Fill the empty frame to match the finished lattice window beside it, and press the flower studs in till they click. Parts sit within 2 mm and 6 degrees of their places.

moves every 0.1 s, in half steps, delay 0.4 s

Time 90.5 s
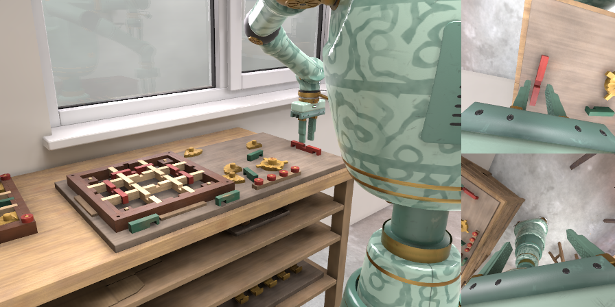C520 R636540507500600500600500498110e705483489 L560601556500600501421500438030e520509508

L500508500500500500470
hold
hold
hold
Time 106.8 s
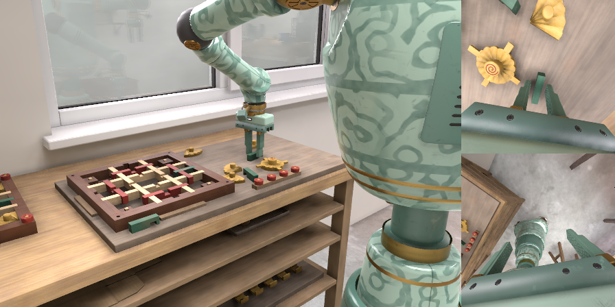C520 R636540507500600500600500498110e705483489 L517606537500600500424500565030e481511488

L498498498
L498488498
L498474500
L494458497500502500500
L484448494498508500500
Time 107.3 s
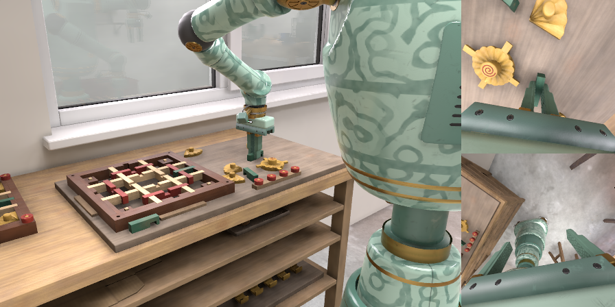C520 R636540507500600500600500498110e705483489 L517607537499600501424499565013e481512488

L455450484498526500500
L424460471500544500500
L399476462500558498500
R500498498 L384490457498566498500e448476433
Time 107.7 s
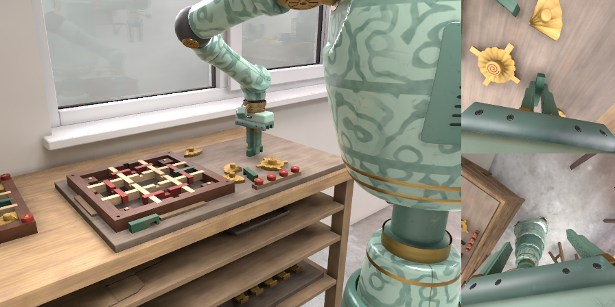C520 R636540507500600500600500498110e705483489 L516602537499600501425499566013e479509487

L380500454498570500500
L380500456500570500500
L378500456500570500500
L378500456502570500500
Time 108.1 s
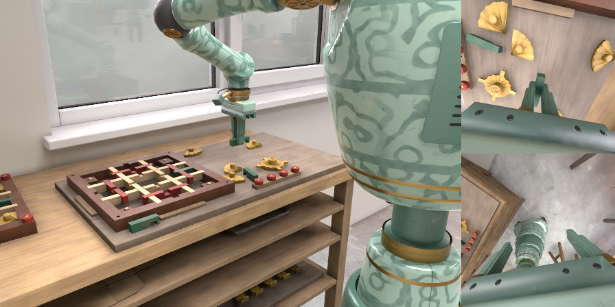C520 R636540507500600500600500498110e705483489 L501594531500600501448499585013e468503477

L378500454502570502500
L378500454500572502500
L380500456500572500500
L381502458500570500500
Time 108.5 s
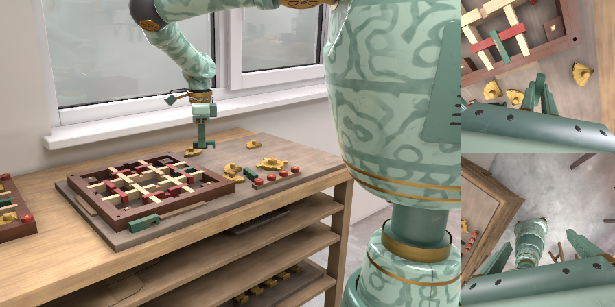C520 R636540507500600500600500498110e705483489 L475594521501600500497500600013e459499462

L395510462502562500500
L417518470502550500500
L448522481502532502500
L477522492500516502500
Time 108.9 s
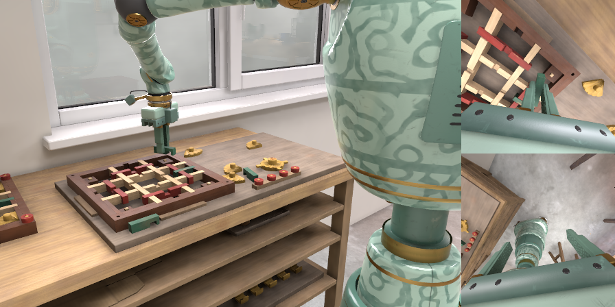C520 R636540507500600500600500498110e705483489 L448594511500600500548500588013e456497452

hold
L500504500
hold
hold
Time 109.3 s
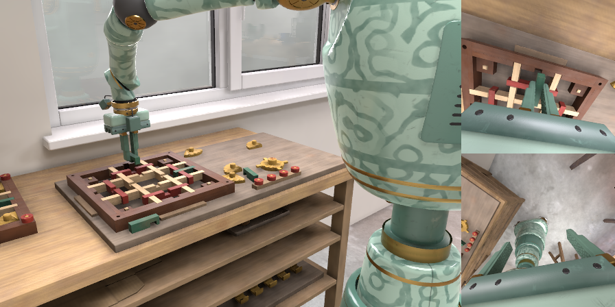C520 R636540507500600500600500498110e705483489 L430597504500600501576499565013e456499452

hold
L500494498
L500488498
L500492500
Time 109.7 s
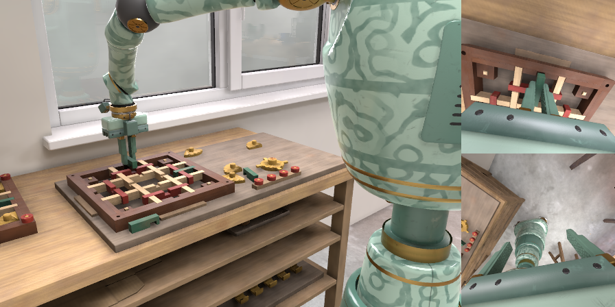C520 R636540507500600500600500498110e705483489 L429599503500600500578500563013e457500453

L500500500502500500500
L500502500502502502500
L498498500502502502500
L500496500502500502500
hold
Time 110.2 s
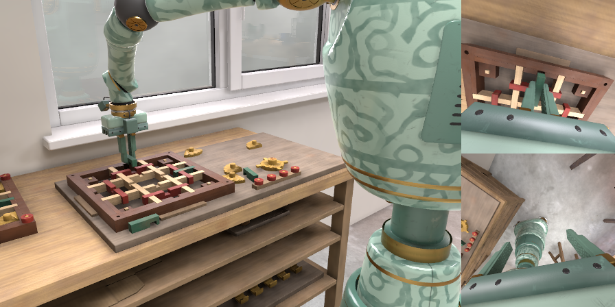C520 R636540507500600500600500498110e705483489 L429597503500600500578500563013e456499452

hold
hold
L498502498
L500506498
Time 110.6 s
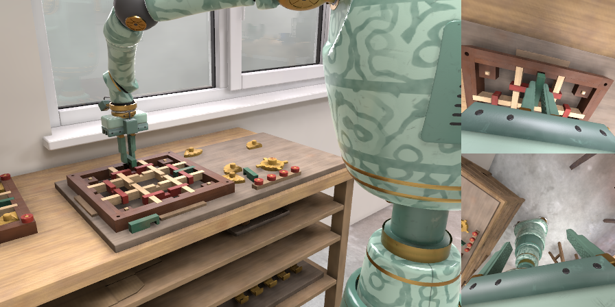C520 R636540507500600500600500498110e705483489 L428598504498600502578500562013e456499451

L500510498
L500512500
L500512500
L500514502
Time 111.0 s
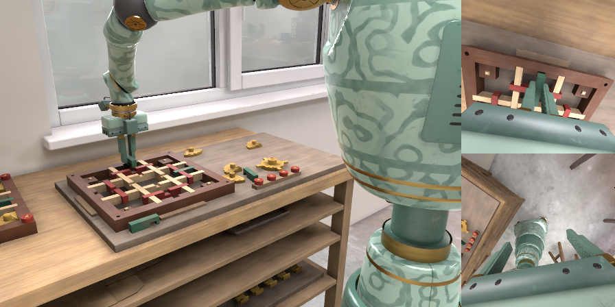C520 R636540507500600500600500498110e705483489 L428598503498600502578501562013e456499451

L500516500
L500520500e505506513
L500514500
L500510500
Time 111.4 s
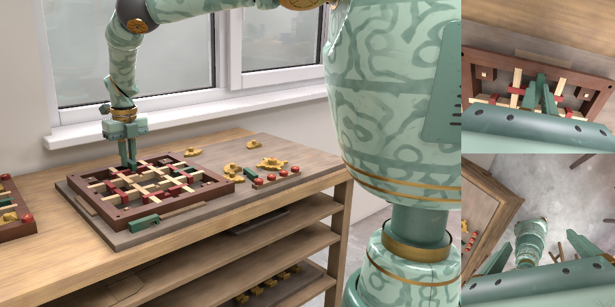C520 R636540507500600500600500498110e705483489 L428600503498600502578501562013e457500453

hold
hold
hold
L500500500502500500514
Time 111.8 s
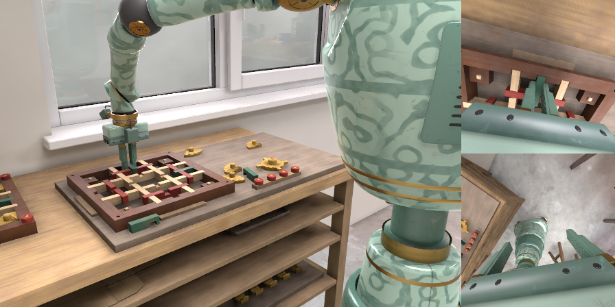C520 R636540507500600500600500498110e705483489 L428604503498600502578501562013e457502455

hold
L500498500500500500500
hold
L500492498
L500482498
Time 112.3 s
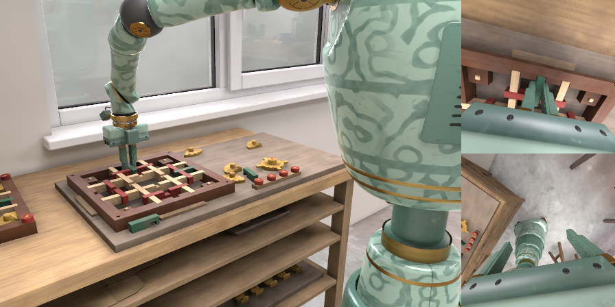C520 R636540507500600500600500498110e705483489 L428605504498600502578500562024e458502455

L508470499
L524462498500502500500
L553464493500504500500
L589476491498508500500
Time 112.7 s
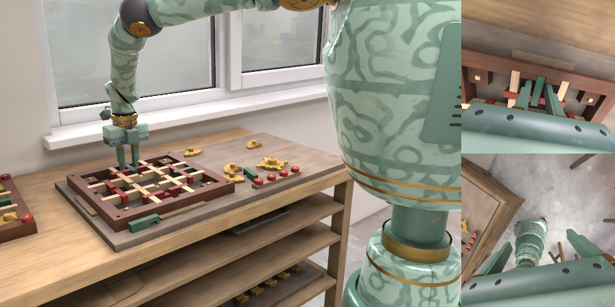C520 R636540507500600500600500498110e705483489 L428604504498600502578500562027e457502455

L614488489498510500500
L626496488498510498500
L630498488500510498500
L632500487500512498500
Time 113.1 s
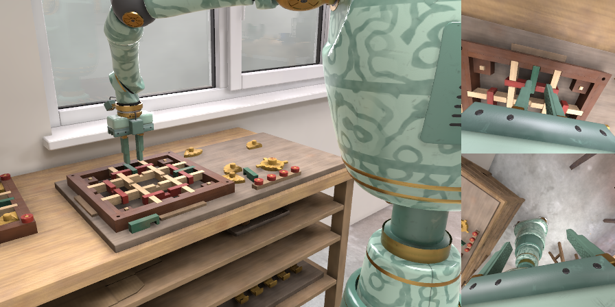C520 R636540507500600500600500498110e705483489 L434597503498600502579500561027e455496449

L632500487498512498500
L632498489498510498500
L630498488498510498500e514520546
L628500486498510500500
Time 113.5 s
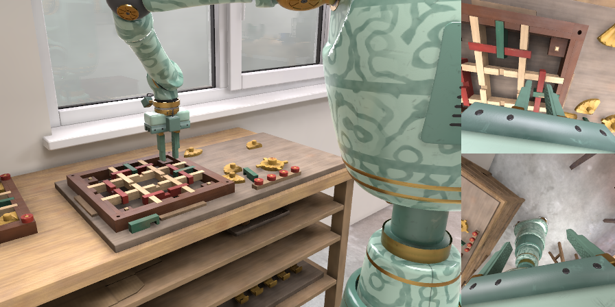C520 R636540507500600500600500498110e705483489 L460595501498600502584501555027e454494445

L620504489498510500500
L603512490500508498500
L573516493500506498500
L539520494
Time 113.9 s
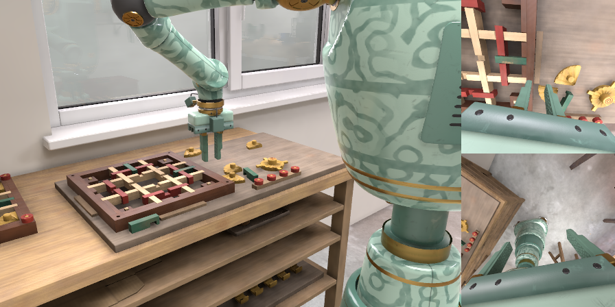C520 R636540507500600500600500498110e705483489 L489596499499600501588500548027e456497451

L514518497
L504508498
hold
hold
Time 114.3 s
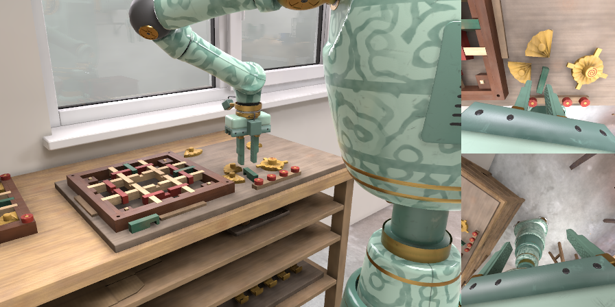C520 R636540507500600500600500498110e705483489 L511598497499600501591501542027e461504463

hold
hold
hold
L498500502
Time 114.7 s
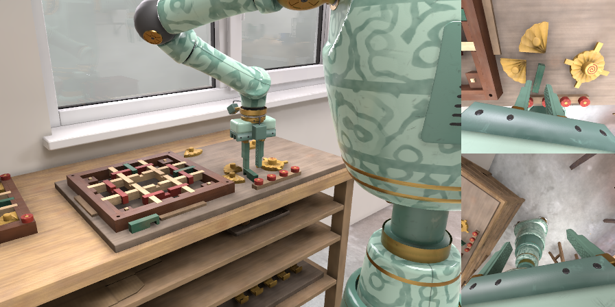C520 R636540507500600500600500498110e705483489 L513600497499600501591500542027e462506464

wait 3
L498512498500502500500
L498524498
L498530500
L498530500
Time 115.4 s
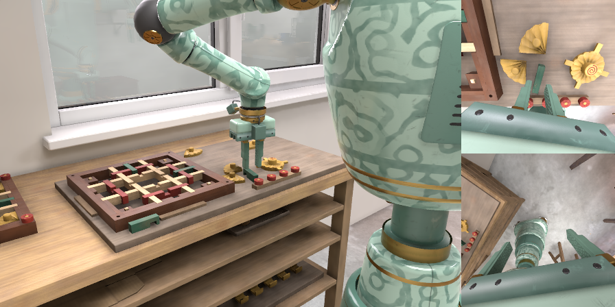C520 R636540507500600500600500498110e705483489 L513600497499600501591500542027e462506464

L500520498
L500508498500502500473
L500502498
hold
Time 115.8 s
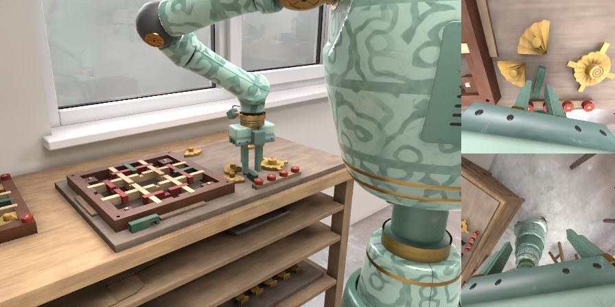C520 R636540507500600500600500498110e705483489 L513605497499600501591500541027e463508465

L500500500
hold
hold
hold
